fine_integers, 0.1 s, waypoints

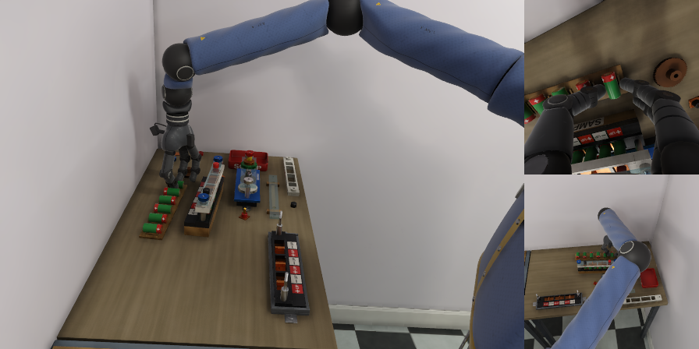R 959 -133 31, 0 0 -100, 7 -100 0, 35, tips 0 -21 176, 15 23 178, -15 50 178. Base. Camera 265 726 611, 40 -80 -45, -87 -48 8
95883,-13268,3111,31356,1020,-70,3523,0,-2139,17625,1517,2274,17798,-1517,4995,17806,0,0,0

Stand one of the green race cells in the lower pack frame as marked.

95883,-13268,2911,31358,1016,-71,3811,0,-2453,17762,1517,2280,17798,-1517,5033,17808,1,1,0
